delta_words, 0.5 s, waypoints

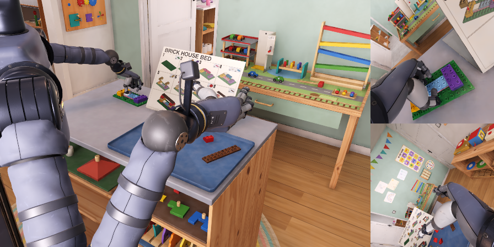R 77 247 623, 0 -3 100, 98 19 1, 96, tips 15 -12 123, 21 106 124, 4 106 125, -13 107 122, -28 104 102. L -248 607 1446, 2 100 -5, -66 -3 -75, 17, tips 17 -25 107, 17 -70 108, 6 -44 74, -10 -40 66, -22 -39 60. Base. Camera 1421, 1 47 88, 100 -2 0

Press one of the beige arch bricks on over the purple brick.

R near 1 L up 17 tipaway 0 open 18t499512504i498489504m500500500r500500500l500500500 B500500500
